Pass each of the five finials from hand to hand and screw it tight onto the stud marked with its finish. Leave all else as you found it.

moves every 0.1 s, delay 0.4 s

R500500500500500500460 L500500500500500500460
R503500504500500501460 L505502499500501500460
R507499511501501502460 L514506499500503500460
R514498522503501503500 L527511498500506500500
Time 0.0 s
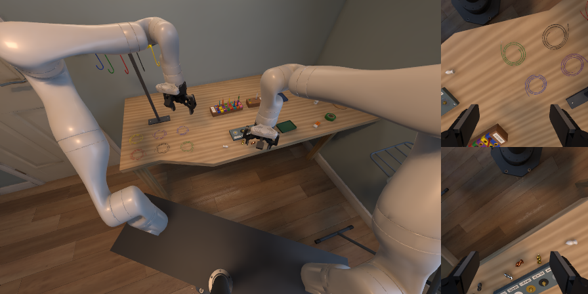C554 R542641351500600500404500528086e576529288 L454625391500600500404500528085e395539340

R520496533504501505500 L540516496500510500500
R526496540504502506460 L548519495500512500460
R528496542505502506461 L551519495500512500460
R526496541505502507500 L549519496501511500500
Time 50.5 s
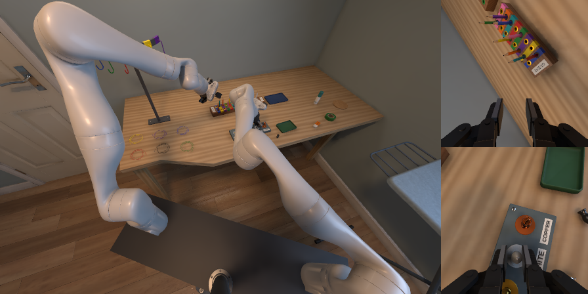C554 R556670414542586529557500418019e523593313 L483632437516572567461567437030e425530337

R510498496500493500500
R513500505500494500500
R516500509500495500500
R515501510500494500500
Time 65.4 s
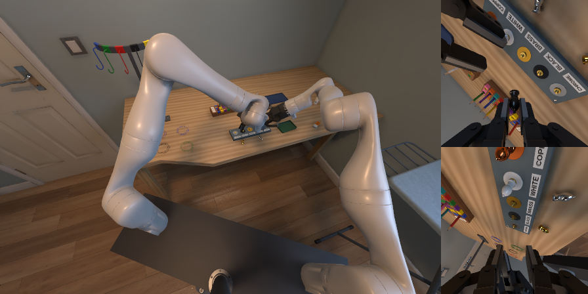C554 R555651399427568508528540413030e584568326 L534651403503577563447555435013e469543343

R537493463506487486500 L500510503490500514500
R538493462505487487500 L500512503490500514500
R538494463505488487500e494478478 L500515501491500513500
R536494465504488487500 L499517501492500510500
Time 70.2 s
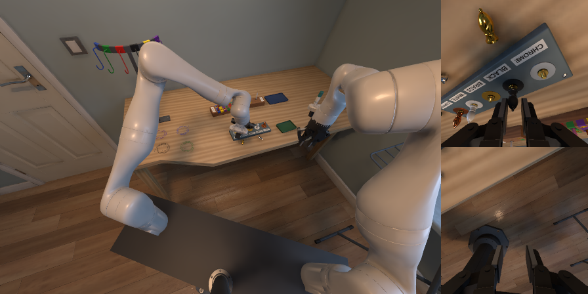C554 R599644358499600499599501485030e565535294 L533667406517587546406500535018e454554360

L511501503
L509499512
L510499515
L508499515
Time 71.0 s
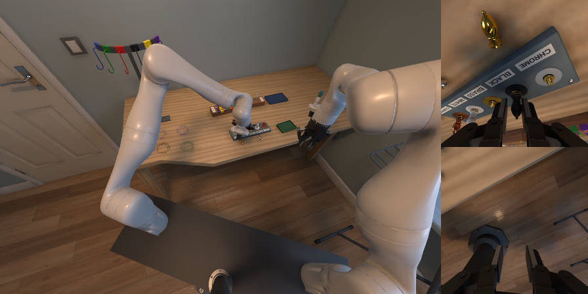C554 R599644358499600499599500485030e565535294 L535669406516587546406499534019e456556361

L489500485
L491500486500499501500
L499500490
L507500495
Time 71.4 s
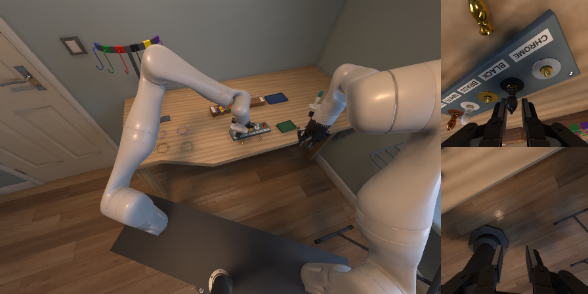C554 R599644358499600499599501485030e565535294 L533669407518587546406501535019e454555361

L510500504
L509500511
L510500515
L508500514
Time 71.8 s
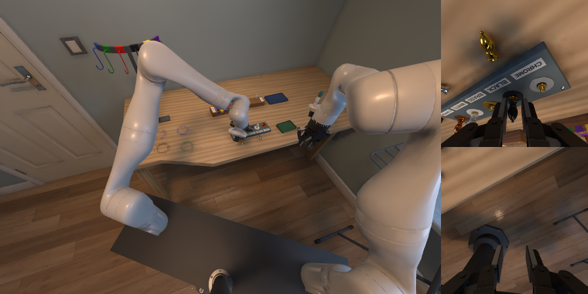C554 R599644358499600499599501485030e565535294 L532669402517587546406500534018e454554359

L501500511
L493500506
L489500497
L491500488
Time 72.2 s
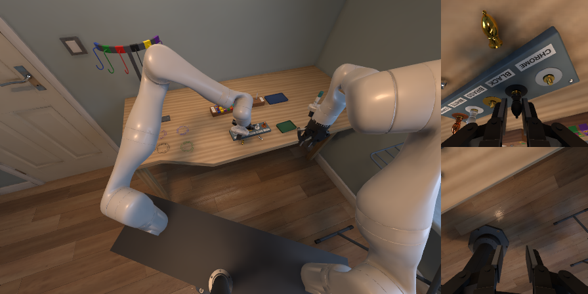C554 R599644358499600499599500485030e565535294 L535669407516587546406499534019e457557361

L489500484e495492496
L491500485
L498500490
L507501495
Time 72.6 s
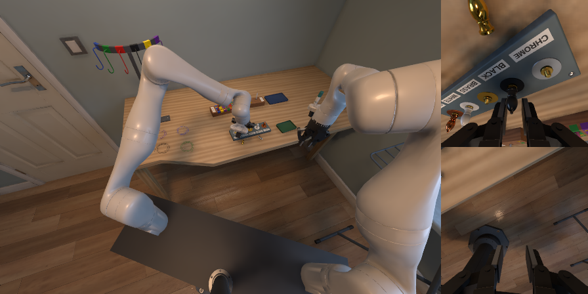C554 R599644358499600499599501485030e565535294 L533669407517587546406500534019e455555361

L511500504
L509500511
L510500515
L508500514
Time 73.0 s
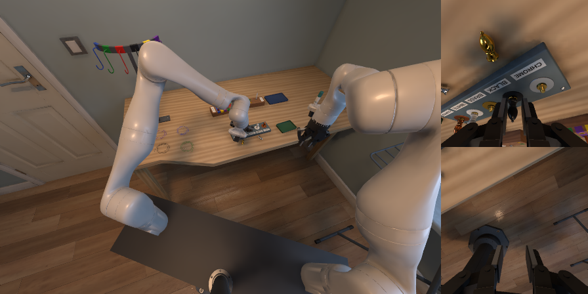C554 R599644358499600499599501485030e565535294 L532669402517587546406500534018e454554359

L501500511
L493500506
L489500497
L491500488
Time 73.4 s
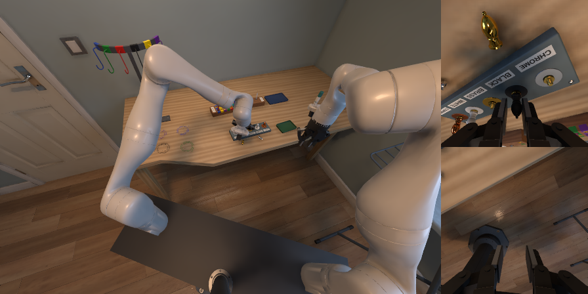C554 R599644358499600499599500485030e565535294 L535669407516587546406499534019e457557361

L489500485
L491500485
L498500489
L507500495e506503501
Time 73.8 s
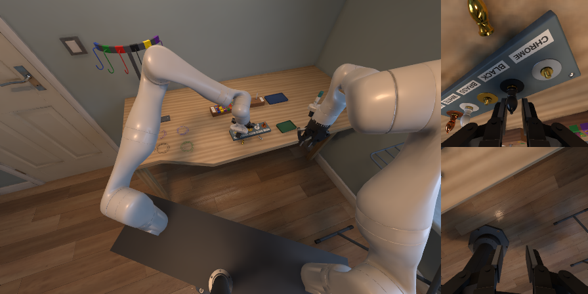C554 R599644358499600499599501485030e565535294 L533669407517587546406500534019e455556361

L511500504
L509501511
L510501515
L508500514
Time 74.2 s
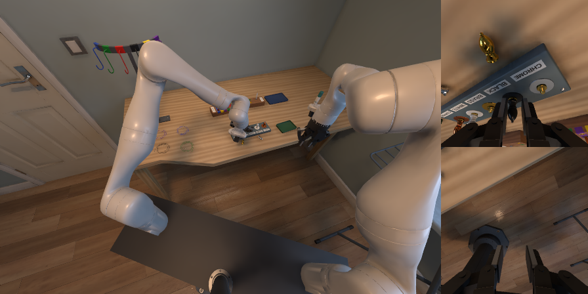C554 R599644358499600499599501485030e565535294 L532669402517587546406500534018e456554359

L501500510
L493500506
L489500497
L491500489
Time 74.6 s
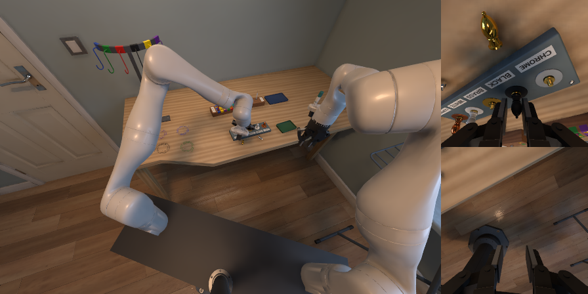C554 R599644358499600499599500485030e565535294 L535669406516587546406499534019e457557361

L490500486
L491500487
L499500490
L507501495
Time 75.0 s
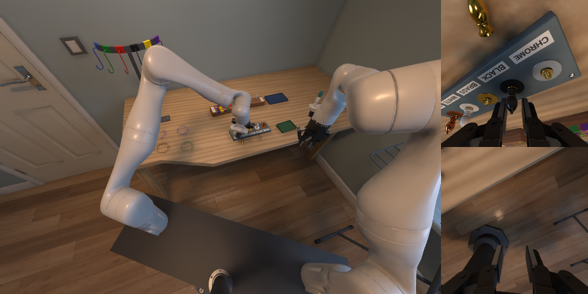C554 R599644358499600499599501485030e565535294 L534669408517587546406500534019e455557361

L510501503
L508501509e502509506
L507500507
hold
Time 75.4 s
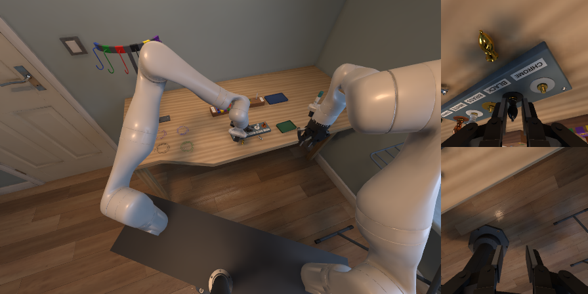C554 R599644358499600499599501485030e565535294 L532669402517587546406500534018e455554359

hold
hold
hold
L505500505500497499500
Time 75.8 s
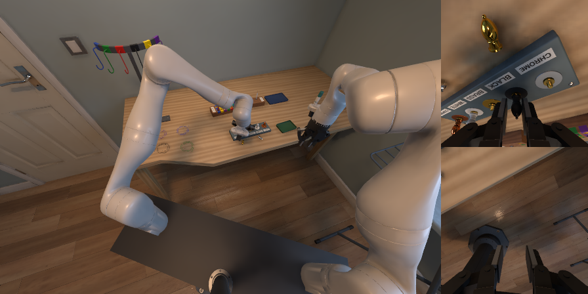C554 R599644358499600499599500485030e565535294 L534670405516587546406499534019e457556361

L506500510500493499500
L499500509500492499500
L492500505500492499500
L490500497500492500500
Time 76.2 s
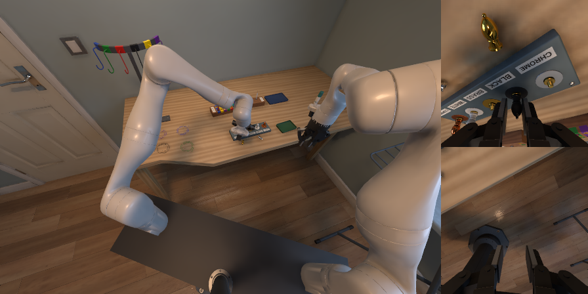C554 R599644358499600499599501485030e565535294 L534670405516587546406499534019e457556361

L493500489500492501500
L493500484500491501500
L495501485500491500500
L502501488500491501500
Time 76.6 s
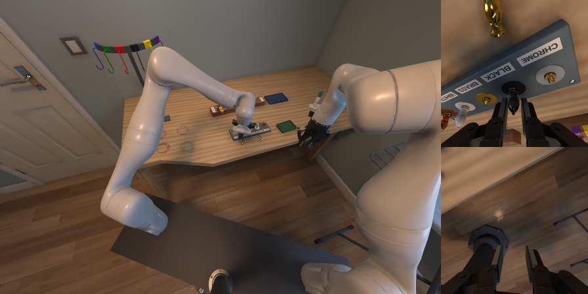C554 R599644358499600499599501485030e565535294 L534670408511587548403500522019e459557361

L508501495500491501500
L509501505500492501500
L504500513500492500500
L503500517500492499500
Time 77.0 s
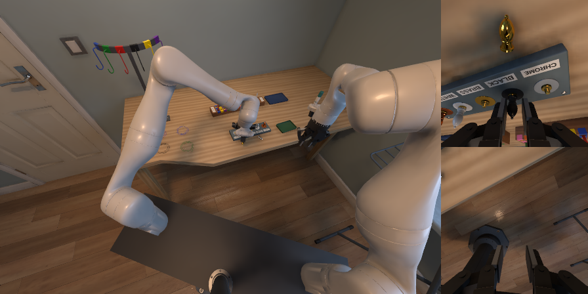C554 R599644358499600499599501485030e565535294 L533669403505587549400501508019e466556357

L501499517500492500500
L495499510501492499500
L490499503501492499500e498500501
L493500493501492500500
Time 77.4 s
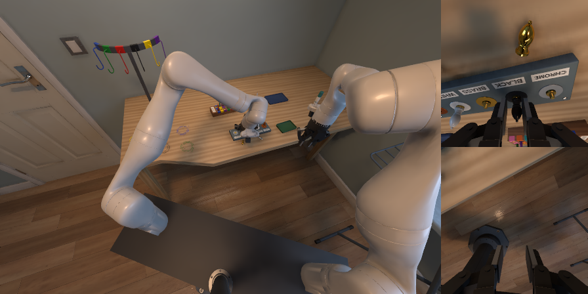C554 R599644358499600500599500485030e565535294 L535670404498587549400500496019e470559357

L498501488501493500500
L501501490500496500500
L503500495499498501480
hold
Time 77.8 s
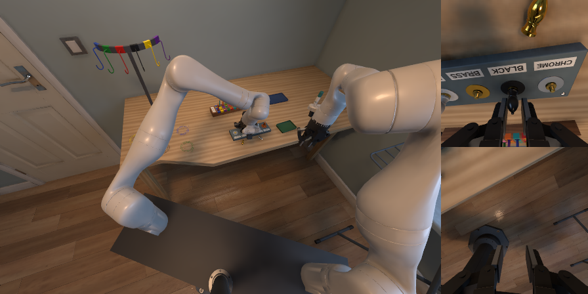C554 R599644358499600499599501485030e565535294 L532669408491587548402500481019e473561357

hold
hold
hold
hold
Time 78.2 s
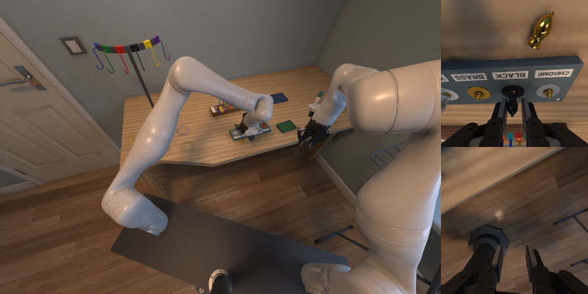C554 R599644358499600499599501485030e565535294 L533669406488587548403500476018e475561356

L499500501500502500500
L499500501500508500500
L499500501500515500500
L499500500500519501500
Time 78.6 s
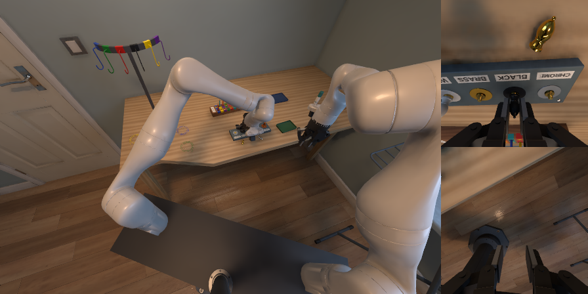C554 R599644358499600499599501485030e565535294 L534669405488587548403500476012e475562356

L499500500500519501500
L499500500499519501500
L499500500499519501500e475497508
L499500500500519500500e475498509
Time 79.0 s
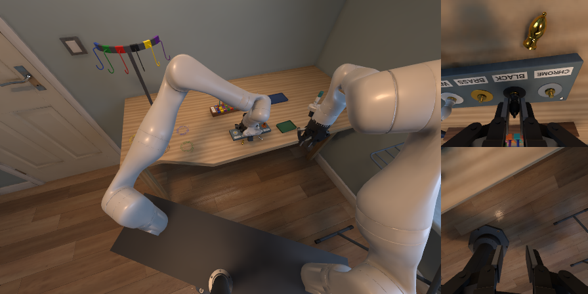C554 R599644358499600499599501485030e565535294 L534669405495587549401501488012e471559357

L499500500500518500500
L499500500499511501500
hold
hold
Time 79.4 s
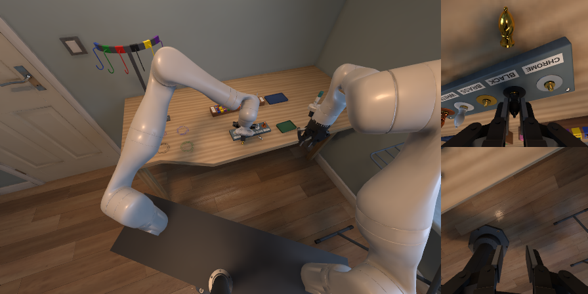C554 R599644358499600499599501485030e565535294 L534669406509587548402500518013e461556359

R500500500500500500491 L500500500501500500518
hold
hold
hold
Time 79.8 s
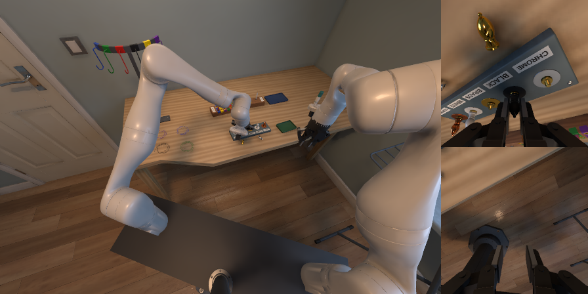C554 R599644358499600499599501485030e565535294 L534669405517587546406500534012e455556361

hold
hold
R499501501 L500498499
R493502503 L500491500
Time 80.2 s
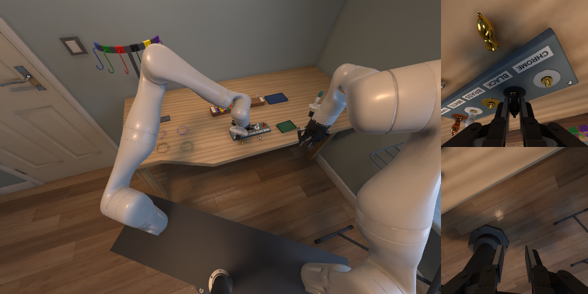C554 R599644358499600499599501485021e565535294 L533669406517587546406500534019e455556361

R485504506 L499481500499499500500
R472506512 L492469501499496498500
R464509518 L485462500498492495500
R457511519 L478465500498488492500
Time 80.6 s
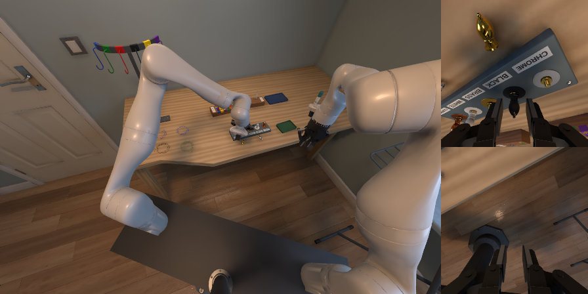C554 R599644358499600500599501485021e565536294 L533669405517587546406500534031e455556361

R458511520e477516508 L473475500497486491500e469480487
R457510521e476518509 L469480501496485491500
R457511521 L469479501496484490500
R457511519 L471479499497485490500
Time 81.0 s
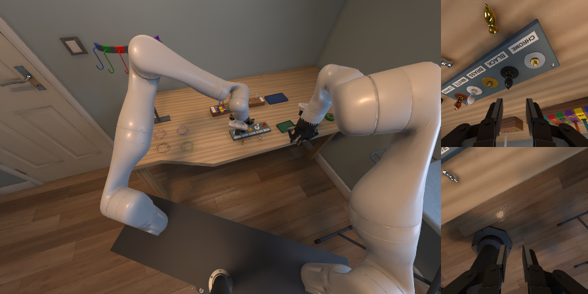C554 R585647364499600499599501485021e558540297 L529654406518587547404506526031e446545354

R456511520 L470479501497485490500
R457511520501500500500 L470479501496485490500
R457511520 L470479501496485490500
R457511520 L471478500496485490500
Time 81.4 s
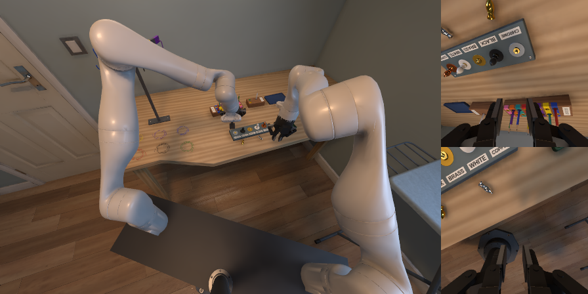C554 R569651372500600499599500485021e550547301 L517646405519586547402519505031e435539349

R458512520e485529514 L470479500496485491500
R466520516 L471480501496485491500
R477526511 L474481501496487491500
R490524507 L481486501497491493500
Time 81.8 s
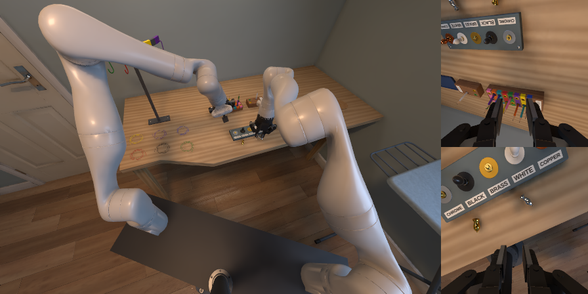C554 R549656381500600500599500485021e543556306 L504636406522585547408534481031e423531339

R497516503 L488492500498494496500
R501508501 L495497500
hold
hold
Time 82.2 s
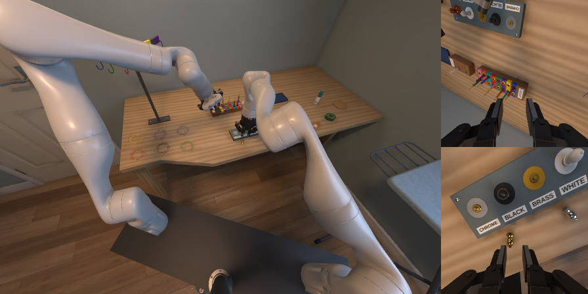C554 R534665388500600499599500485021e537569311 L491627406523585548420545459031e413526328

L500500500
hold
hold
R500504500
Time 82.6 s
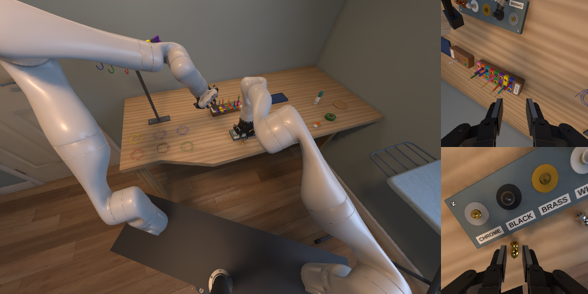C554 R533669389500600500599500485021e537571312 L488625406524585548424547454031e411525325

R500509500
R500514500
R500514501
R500510500500501500500
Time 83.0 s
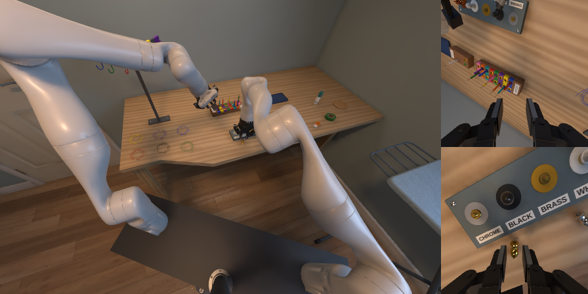C554 R533670389500600500599500485021e537571312 L488624406524585548424547454031e411525325

R501507500
R500503500
R500501500
hold
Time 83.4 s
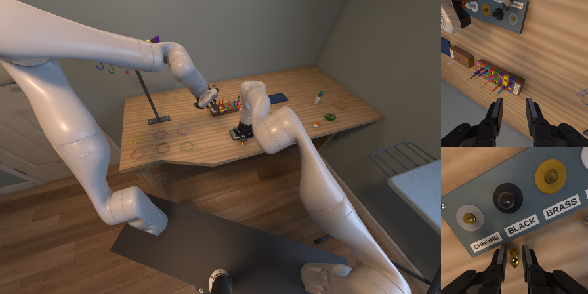C554 R533675389500600500599500485021e536573313 L488625406524585548424547454031e411525325

R500500500500500500479
hold
R500500500
hold
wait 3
